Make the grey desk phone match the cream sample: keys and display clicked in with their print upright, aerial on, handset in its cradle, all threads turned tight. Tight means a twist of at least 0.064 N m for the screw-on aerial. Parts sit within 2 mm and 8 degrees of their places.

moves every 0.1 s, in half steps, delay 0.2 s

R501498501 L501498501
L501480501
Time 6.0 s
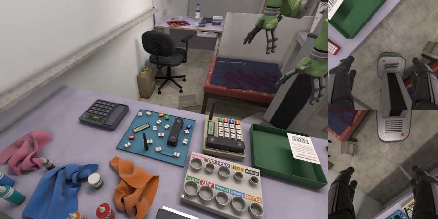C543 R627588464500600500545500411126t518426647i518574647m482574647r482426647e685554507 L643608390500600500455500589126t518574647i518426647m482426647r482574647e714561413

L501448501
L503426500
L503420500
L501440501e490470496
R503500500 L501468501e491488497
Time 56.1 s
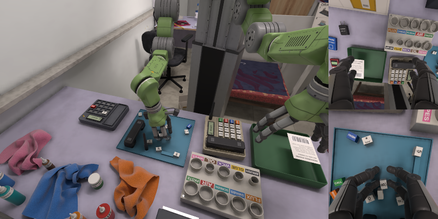C543 R500639360526597495482500402013t518486646i518515647m482515647r482485647e501577438 L583592316500600500403500523126t518574647i518426647m482426647r482574647e585551390

Rt500505500i500495500r500500499
Rt500505500i500494500m500500501
R499498501t500501500i500498499m500499500r500503499
Rt500503498i500494497m500494498r500508498
Rt500506496i500490494m500488495r500513495
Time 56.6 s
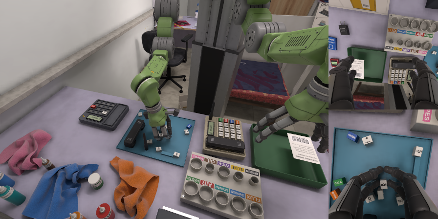C543 R500639360525597495482500402000t518493647i518508647m482516647r482485647e501577438 L583592316500600500403500523126t518574647i518426647m482426647r482574647e585551390

Rt500507496i500488494m500487495r500514495
Rt500501500i500497499m500496499r500504499
Rt500501500m500496499r500504499
R500498503
R500492503
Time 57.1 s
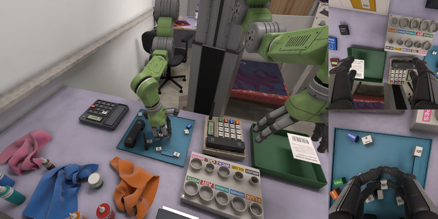C543 R500639360525597495482500402000t518494646i518506646m482515646r482487646e500577438 L583592316500600500403500523126t518574647i518426647m482426647r482574647e585551390

R500482506
R502458516500496500500
R501434531500488500500
R495426561500460500500
R488430588500430500500
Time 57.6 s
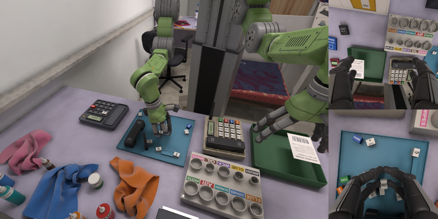C543 R500634361525597495484499401000t518493646i518506646m482516647r482487647e501577439 L583592315500600500403500523126t518574647i518426647m482426647r482574647e585551390

R476444604501414499500
R463454606501412499500
R449466603503412500500
R438474601503410500500
R425480597503410500500
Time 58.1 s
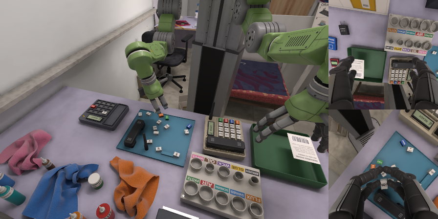C543 R494618384523597509544498410000t518493646i518506646m482516647r482487647e501575449 L583592316500600500403500523126t518574647i518426647m482426647r482574647e585551390

R416486589503410500500
R406492579501410501500
R400496571501410501500
R393500558503410503500
R387504547503410503500
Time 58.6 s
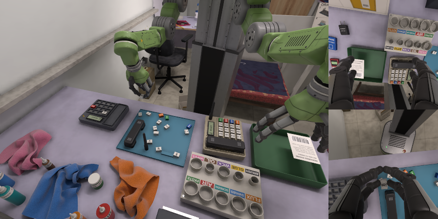C543 R475615404512597522592498460000t518493646i518506646m482516647r482487647e501561460 L583592316500600500403500523126t518574647i518426647m482426647r482574647e585551390

R383508533501410501500
R382514523501410501500
R380522508500410503500
R382528493499410501500
R389540480499410501500e464494480 Le500502500
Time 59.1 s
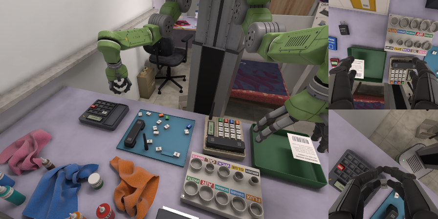C543 R443617415490597524590498543000t518493646i518506646m482516647r482487647e498559460 L583592316500600500403500523126t518574647i518426647m482426647r482574647e585551390

R402550473497414503500
R430554475497438503500
R461550483499466504500
R486532492497486503500
R499512499499494501500
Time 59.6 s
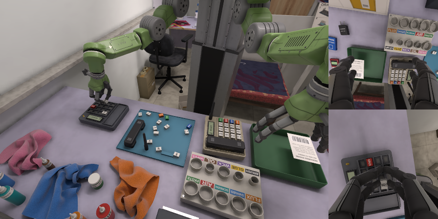C543 R419628409478597513546498589000t518493646i518506646m482516647r482487647e489559455 L583592316500600500403500523126t518574647i518426647m482426647r482574647e585552390

R501500501
hold
hold
hold
R500506500499498501500
R500512500499494501500t500497500i500502500m500498499r500501499
